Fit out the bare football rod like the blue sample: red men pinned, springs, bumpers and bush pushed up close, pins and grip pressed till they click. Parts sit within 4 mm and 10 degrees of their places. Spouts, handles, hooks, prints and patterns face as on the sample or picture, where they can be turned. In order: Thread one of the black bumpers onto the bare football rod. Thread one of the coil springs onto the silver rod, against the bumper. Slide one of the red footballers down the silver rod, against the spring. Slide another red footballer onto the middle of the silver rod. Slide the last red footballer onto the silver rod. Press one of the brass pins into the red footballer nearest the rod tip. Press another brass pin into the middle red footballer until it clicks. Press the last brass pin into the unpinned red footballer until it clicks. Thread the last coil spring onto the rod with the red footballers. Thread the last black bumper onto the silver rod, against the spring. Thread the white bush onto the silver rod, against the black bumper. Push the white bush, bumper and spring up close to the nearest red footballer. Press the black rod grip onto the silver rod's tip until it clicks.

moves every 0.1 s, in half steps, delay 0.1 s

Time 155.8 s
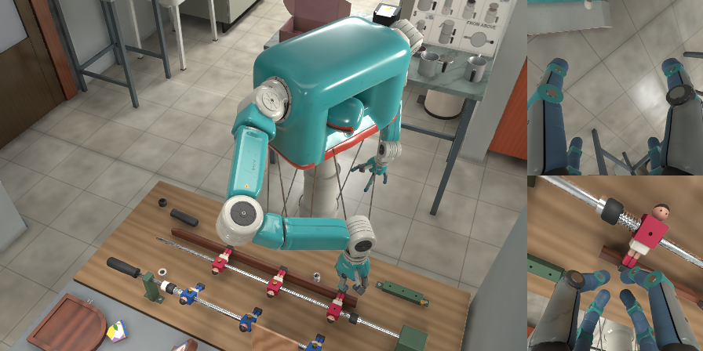C545 R563779426502600502438500578021t500483623i517500623m500517623r482500623e492709421 L609863615479594528406473521126t500573623i573500623m500427623r427500623e618748633

R627510488498574501500
R627510488496574501500
R620510488496570501500
R612510489498566501500
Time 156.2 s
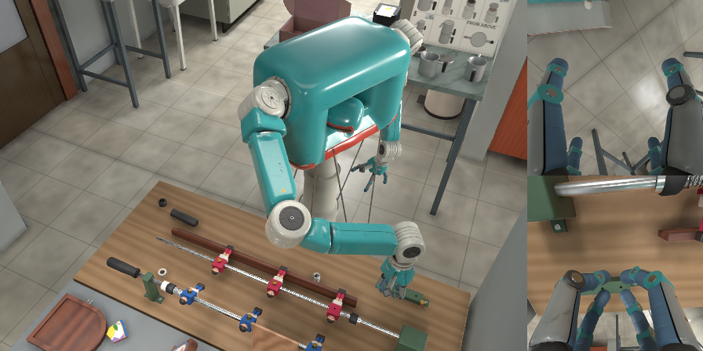C545 R594782423501600501494499600021t500483623i517500623m500517623r482500623e519715427 L609863615479594528406473521126t500573623i573500623m500427623r427500623e618748633

R591508489497554499500
R560504493497536499500
R531500496498520501500
R510500498
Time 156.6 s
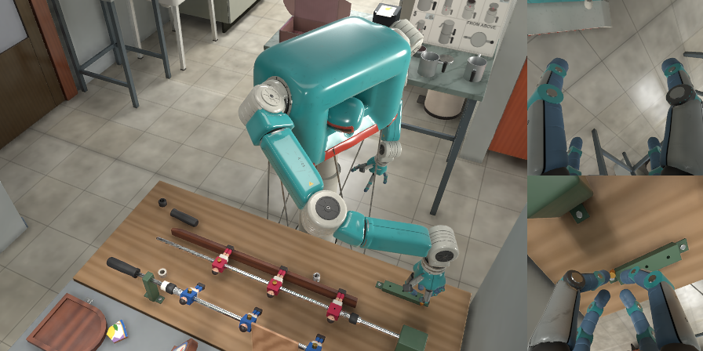C545 R606783422501600500518500598021t500483623i517500623m500517623r482500623e535716434 L609863615479594528406473521126t500573623i573500623m500427623r427500623e618748633

R502498499
hold
hold
R501508504
